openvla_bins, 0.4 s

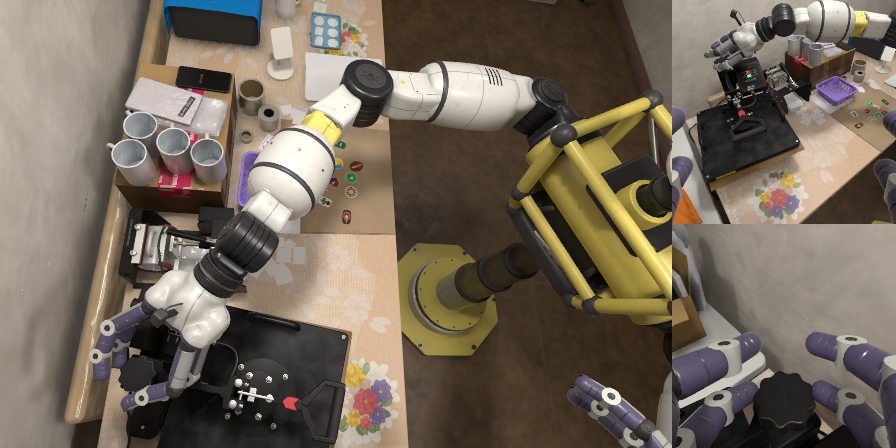R -380 284 754, -66 75 6, -74 -66 11, 45, tips 29 -35 235, 29 35 235, -29 43 236, -29 -42 236. L 342 359 622, -80 -34 49, 57 -70 43, 202, tips 29 117 235, 29 -117 234, -29 -117 234, -29 117 234. Camera 1245, 16 -35 -92

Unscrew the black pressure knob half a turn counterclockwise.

130 129 127 133 111 88 58 128 128 128 128 128 128 128 123 126 128 132 126 128 128 128 128 128 128 255 128 128 128 128 128 128 128 128 128 128 128 128
